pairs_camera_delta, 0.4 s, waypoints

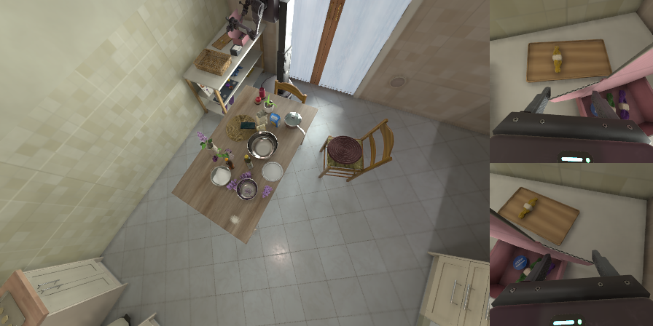R -52 -1977 2225, -45 21 87, 17 -93 32, 80. L -201 -1737 2161, -23 -15 96, 79 -61 10, 80. Base. Camera 1544, -16 -34 -92

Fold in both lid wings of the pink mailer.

R: position x=+2 y=+8 z=-5 rotation rx=+1.2 ry=+3.0 rz=+7.7 | L: position x=+10 y=-3 z=-1 rotation rx=-1.4 ry=-2.7 rz=-7.7 | base forward=+0 left=+0 turn_left=+0.0
